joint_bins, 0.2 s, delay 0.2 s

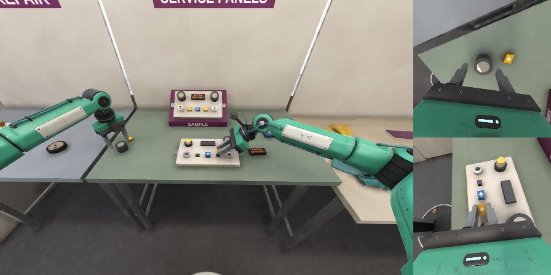R joints 77 43 -82 101 -71 52 -42, 593 -57 65, 2 73 -69, 100 -1 1, 19. L joints 82 54 -78 82 85 -94 -94, 657 412 57, -1 0 -100, 86 -51 0, 67. Torso joints 575. Base. Head 0 40. Camera 141 1 515, 76 0 -64, 0 -100 0

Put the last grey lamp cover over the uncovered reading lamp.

128 128 128 128 128 128 128 0 128 128 128 128 128 128 128 156 128 128 128 128 128 128
